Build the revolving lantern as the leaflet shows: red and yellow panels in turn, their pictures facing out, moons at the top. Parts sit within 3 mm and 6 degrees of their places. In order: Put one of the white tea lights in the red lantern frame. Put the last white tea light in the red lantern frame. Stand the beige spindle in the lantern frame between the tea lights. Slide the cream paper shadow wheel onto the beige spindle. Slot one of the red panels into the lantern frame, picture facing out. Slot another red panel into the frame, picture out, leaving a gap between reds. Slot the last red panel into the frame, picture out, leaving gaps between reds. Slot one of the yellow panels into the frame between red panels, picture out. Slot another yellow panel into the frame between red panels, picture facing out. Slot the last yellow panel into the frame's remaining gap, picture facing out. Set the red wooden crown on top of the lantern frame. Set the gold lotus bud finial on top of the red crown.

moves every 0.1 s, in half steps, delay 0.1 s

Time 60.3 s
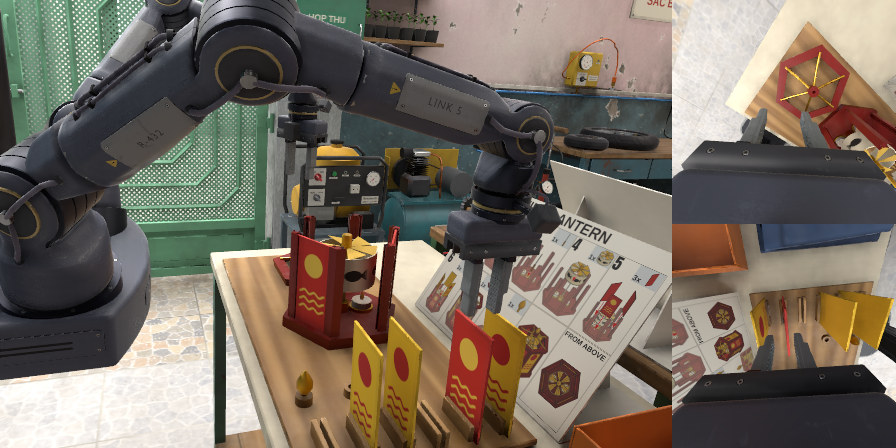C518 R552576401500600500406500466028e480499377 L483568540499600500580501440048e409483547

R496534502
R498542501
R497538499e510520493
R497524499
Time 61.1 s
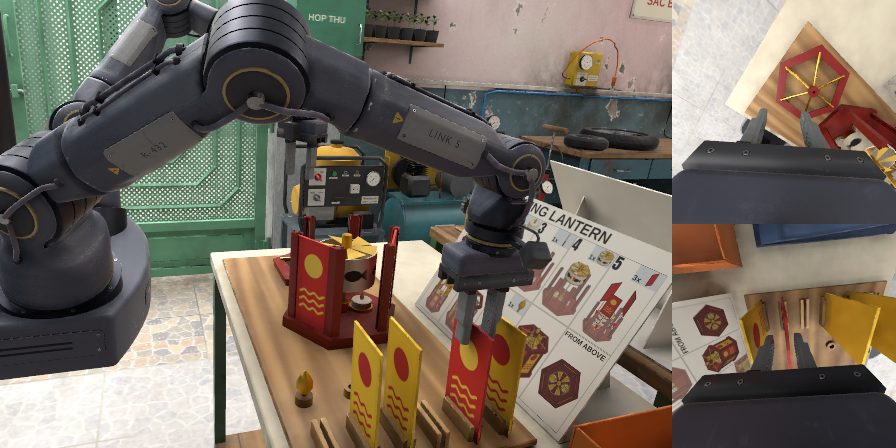C518 R552586402500600500406500466028e482503376 L483568540499600500580501440048e409483547

hold
hold
hold
hold
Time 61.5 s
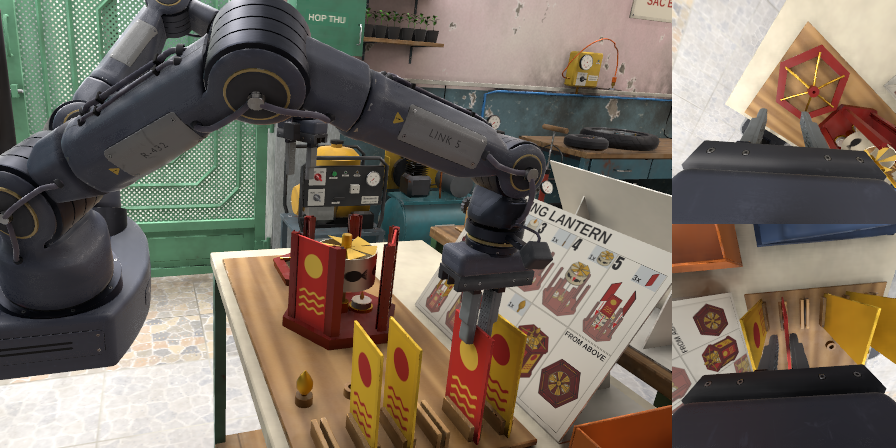C518 R552586402500600500406500465009e482503376 L483568540499600500580501440048e409483547

hold
hold
hold
R497482499
R497464499
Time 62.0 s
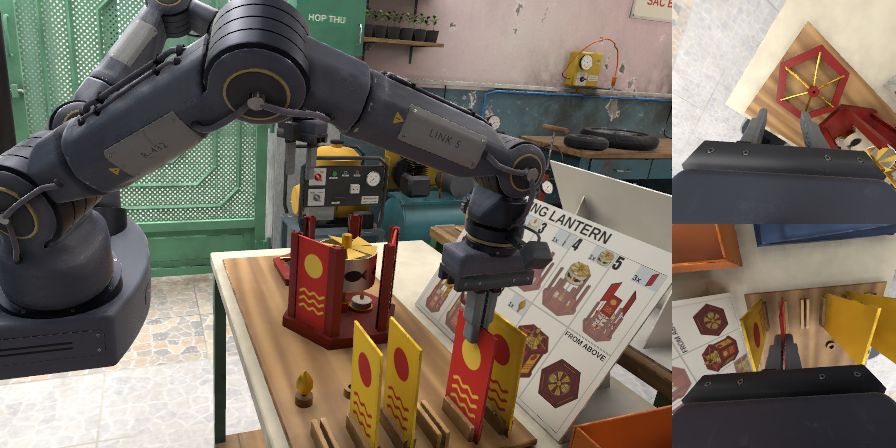C518 R552586402500600500406500466003e482503376 L483568540499600500580501440048e409483547

R498432501
R497408503499502498500
R492388512499506498500
R482382525500512500500
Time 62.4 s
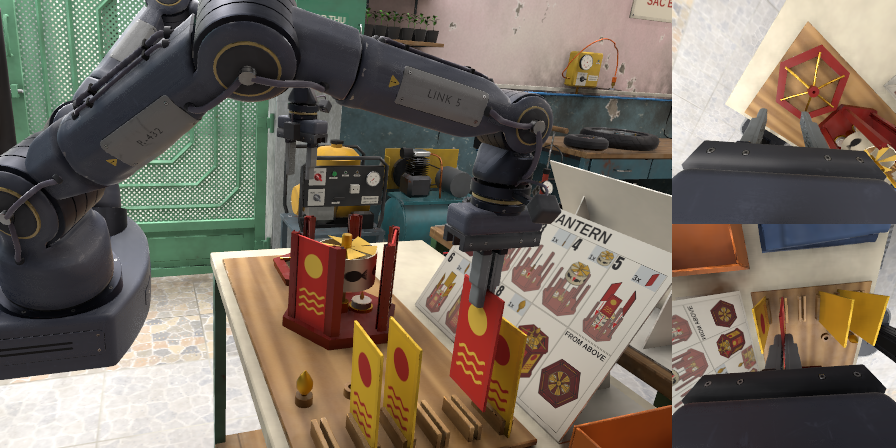C518 R552571402501600500406501467003e479498377 L483568540499600500580501440048e409483547

R471388549501524502500
R460404569501536502500
R451428588500544500500
R442446598500550500500
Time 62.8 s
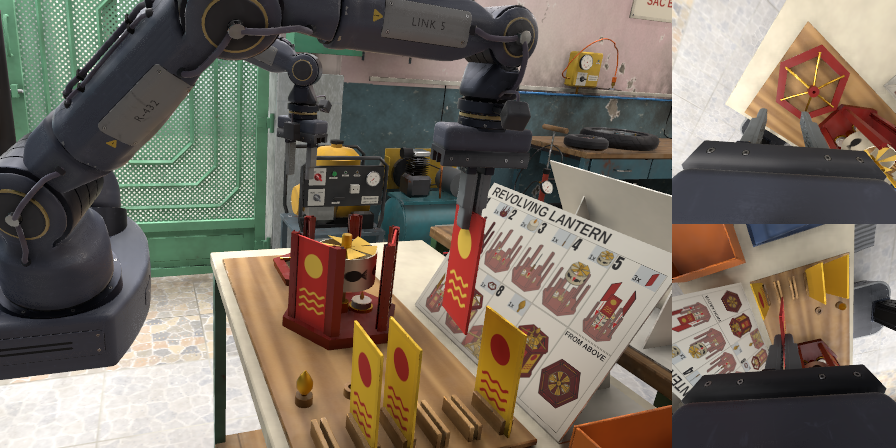C518 R547551412500600501402500482003e474489383 L483568540499600500580501440048e409483547

R438456605500552500500
R439460606501554502500e487480540
R439464608501554502500e493486544
R440466606500554500500e492488549
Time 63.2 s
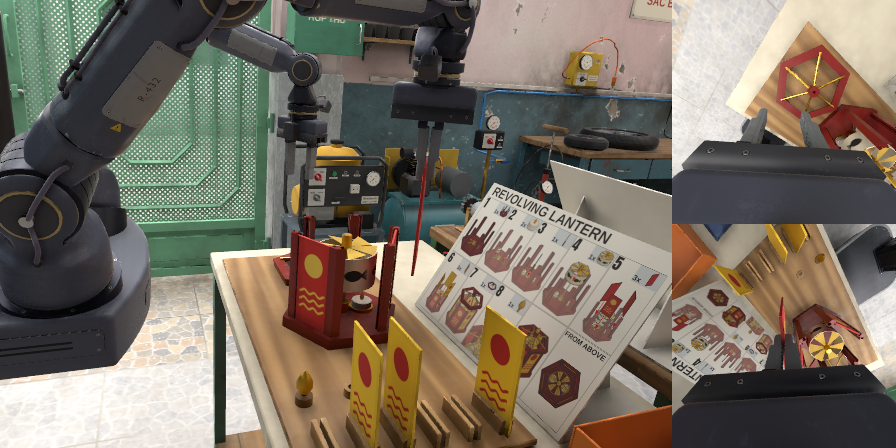C518 R533540436500600500403500525003e469482391 L483568540499600500580501440048e409483547

R439464606500554500500
R438464605501554502500
R440464604501554502500
R440464604500554500500
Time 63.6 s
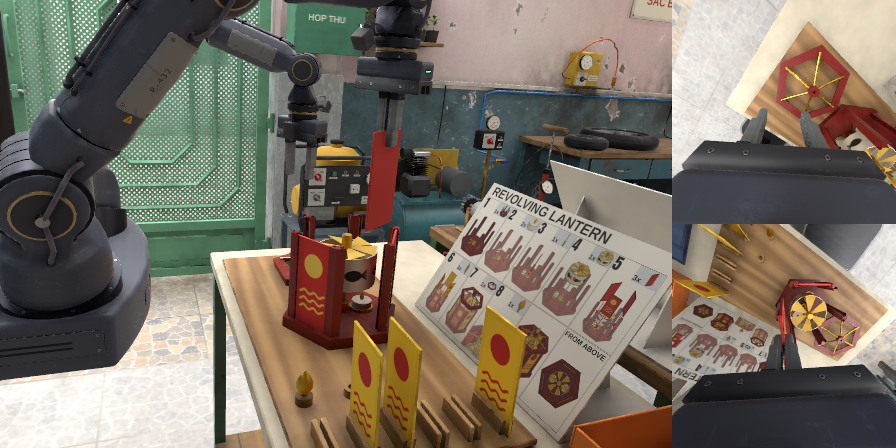C518 R523533457500600500417500556003e466479402 L483568540499600500580501440048e409483546

R438464609500556500500
R440470604500554500500
R445492595502548499500
R454518576502540499500
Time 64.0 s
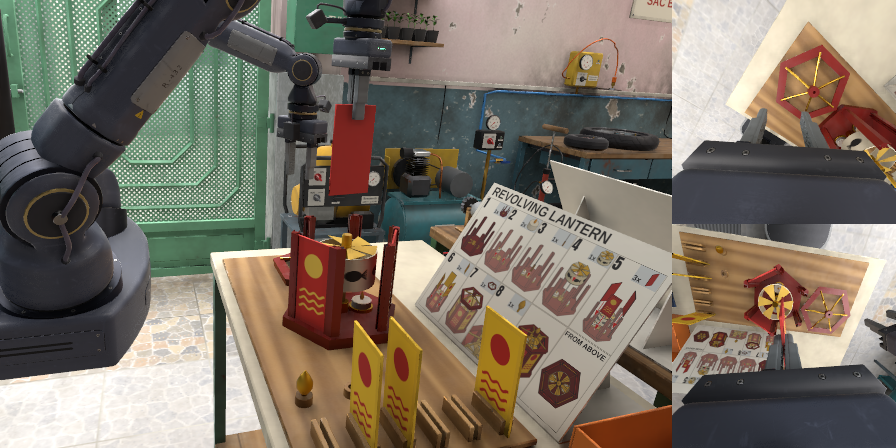C518 R509526482500600500450500587003e464478417 L483568540499600500580500440048e409483546

R470546547500526500500
R484560524500514500500
R494550507
R497530499502502499500
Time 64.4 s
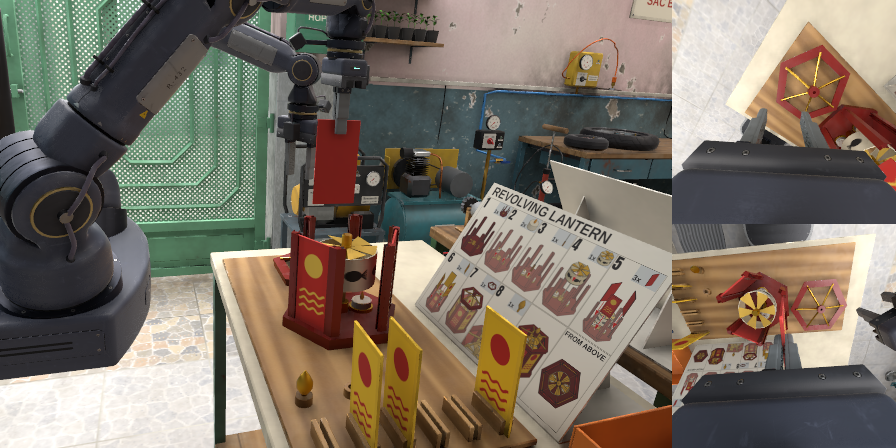C518 R503535492500600499465501594003e463480425 L483568540499600500580500440048e409483547

R498512496
hold
R499498498
hold
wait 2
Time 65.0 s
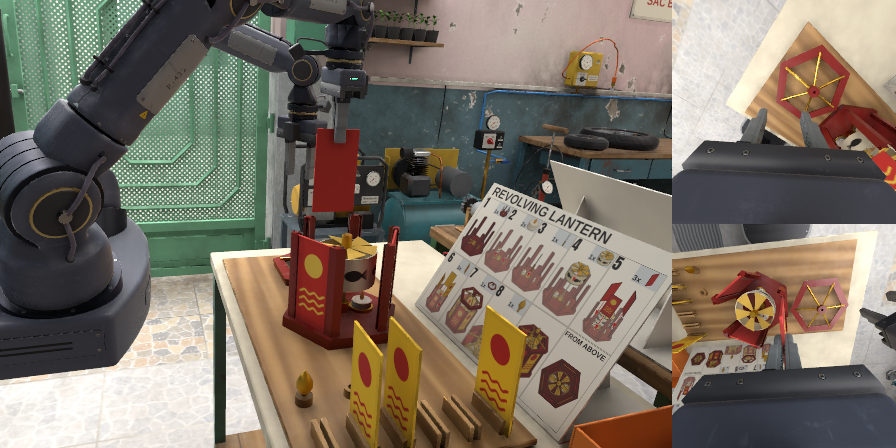C518 R503539492500600500466500594003e463480424 L483568540499600500580500440048e409483547

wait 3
R500500496
hold
R498498496
hold
hold
R497506497
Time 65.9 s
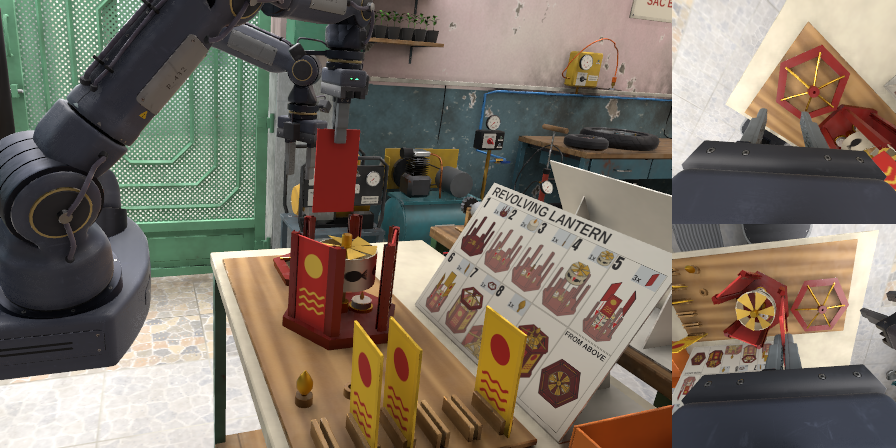C518 R503539492500600500466500594003e463480424 L483568540499600500580500440048e409483547

R497516497
R497524497
R499530498502500499500
R498548496
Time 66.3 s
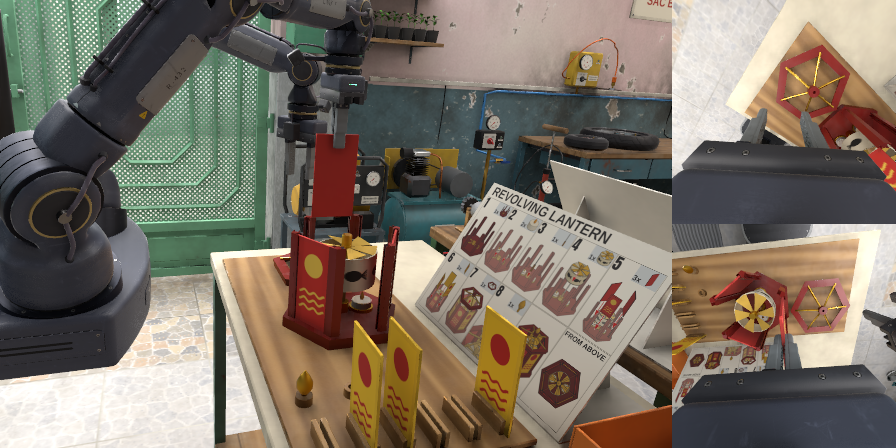C518 R503541492500600500466500594003e463480424 L483568540499600500580500440048e409483547

R498568496e519514499
R498586496e525520502
R497594499
R499596498
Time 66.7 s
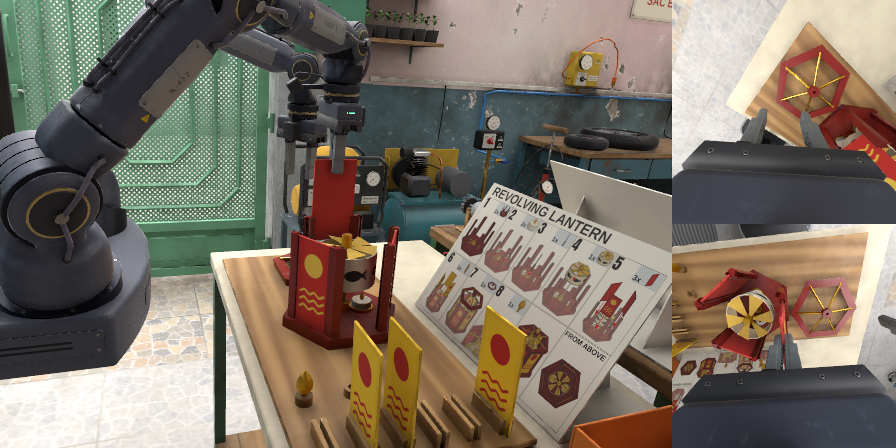C518 R503556492501600500466500594003e467482423 L483568540500600500580500440048e409483547

R497592499
R498578496
R498562496
R498540496
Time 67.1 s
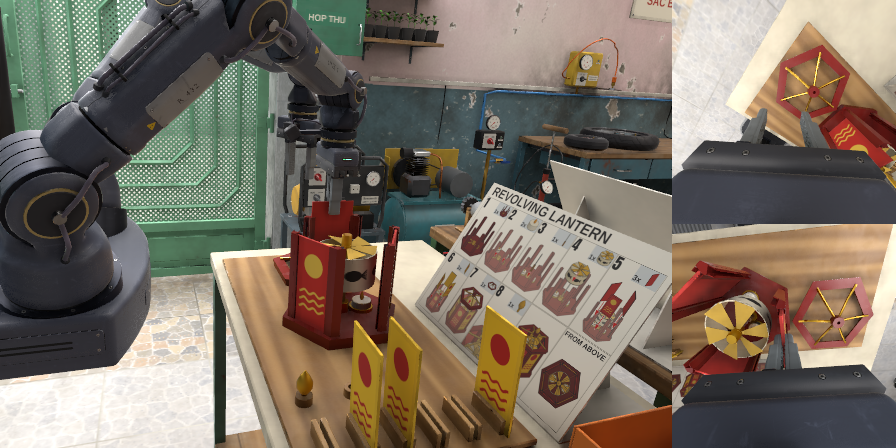C518 R503575492501600500466500594003e471487426 L483568540499600500580500440048e409483547

R498524496
R499510498
hold
R499502498
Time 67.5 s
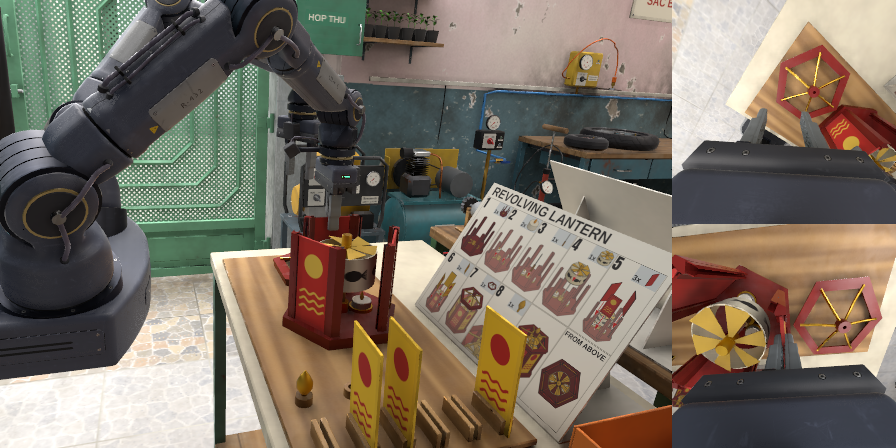C518 R503581492501600500466500594003e472489427 L483568540500600500580500440048e409483547

hold
R499502498500500500517
hold
hold
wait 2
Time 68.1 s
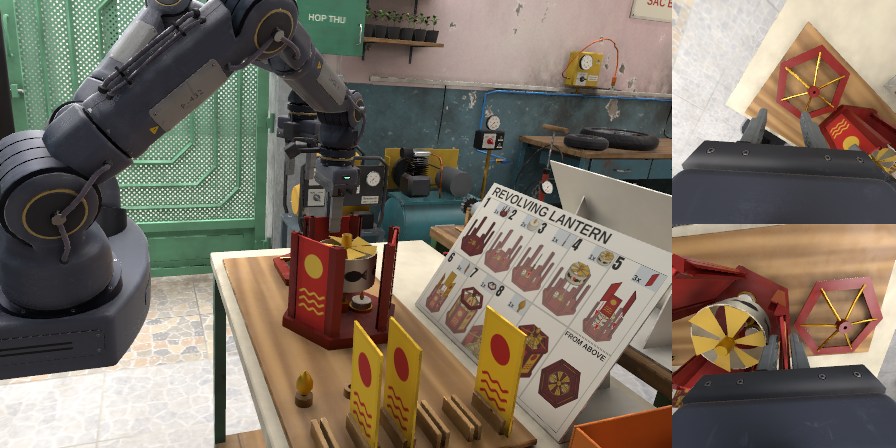C518 R503582492500600500466500594020e472489428 L483568540499600500580500440048e409483547

hold
R497494499
R497484499
R499468498
R498440496
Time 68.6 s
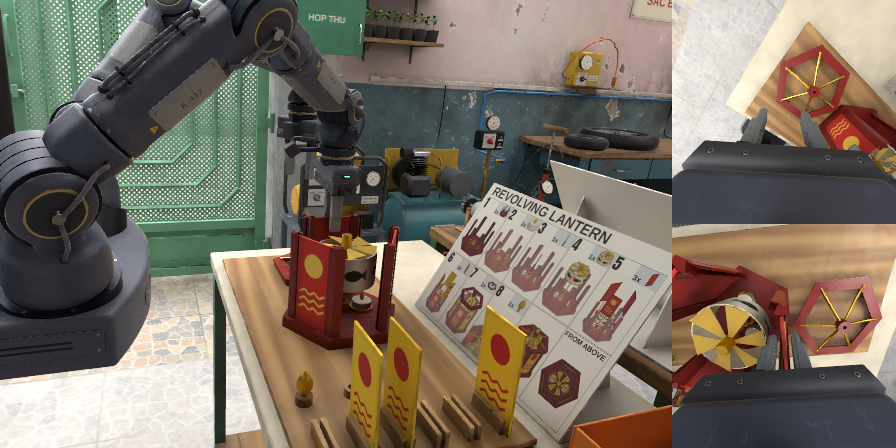C518 R503581492500600500466500594020e472489427 L483568540499600500580500440048e409483547

R499418492500498500508
R503422471500488500500
R507438445500476500500
R511470413500464500500
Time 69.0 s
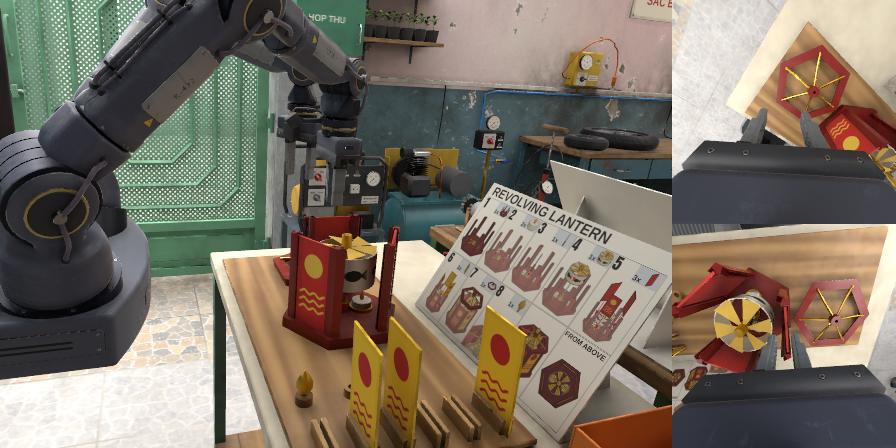C518 R503568491501600500464500593020e468484423 L483568540499600500580500440048e409483547

R515490392500454500500e497480412
R517502380500448500500e495486406
R517504376498446501500e488486410
R514504379498448501500e481488419
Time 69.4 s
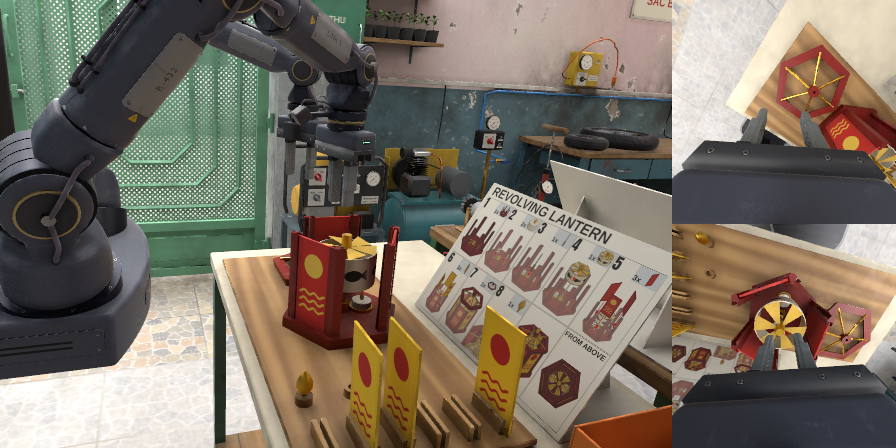C518 R507563468501600501435500576028e466479405 L483568540499600500580500440048e409483547

R516502378500448500500
R517504376500446500500
R516504378498446501500
R515504381498446501500
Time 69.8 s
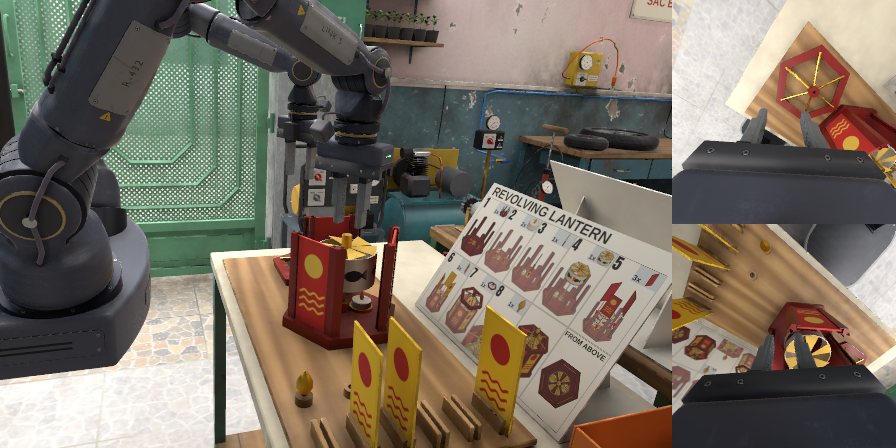C518 R510564442500600501411500546028e461476388 L483568540499600500580500440048e409483547

R515504383499448498500
R516504378499446498500
R515504376500446500500
R516504378500446500500
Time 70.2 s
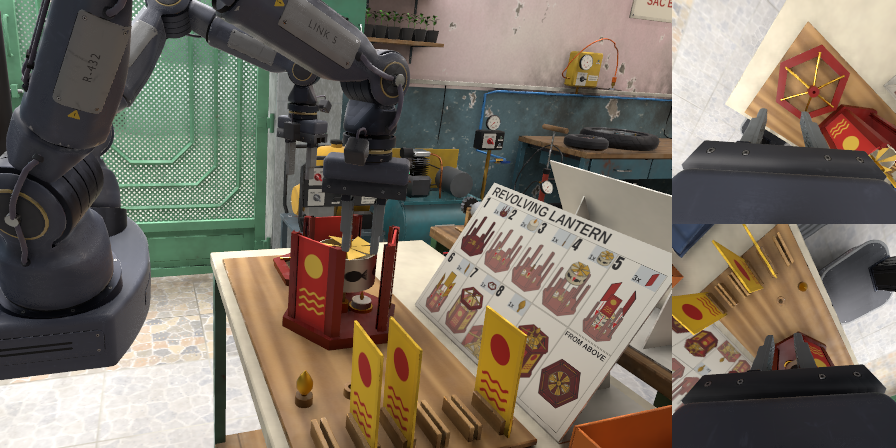C518 R513565417501600501400500508028e453475377 L483568540499600500580500440048e409483547

R514510385498450501500
R511528408497460499500
R509546433499470498500
R502546464500482500500
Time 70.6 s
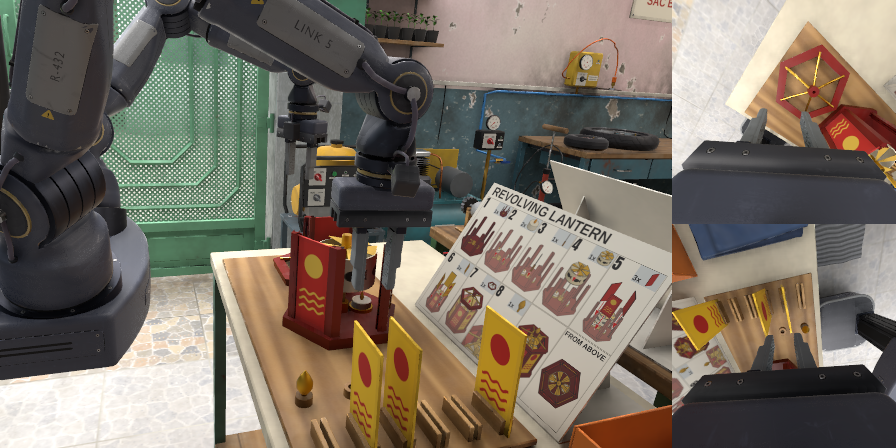C518 R517568393500600500404500474028e450475370 L483568540499600500580500440048e409483547

R499534487
R499518498
hold
R498498501
